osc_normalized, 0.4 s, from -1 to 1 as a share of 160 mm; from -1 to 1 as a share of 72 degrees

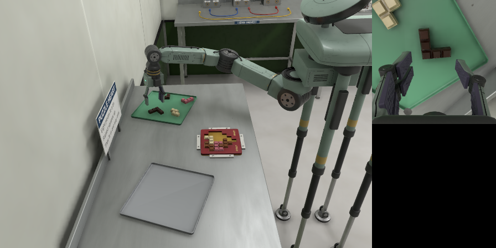R 872 -133 919, 8 -1 -100, 83 55 7, 69. Base. Camera 621 1196 1712, 6 -81 -58, -100 -4 -5

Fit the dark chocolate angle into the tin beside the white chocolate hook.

[0.048, -0.001, -0.067, 0.008, 0.053, 0.049, -0.16, 0.000, 0.000, 0.000]
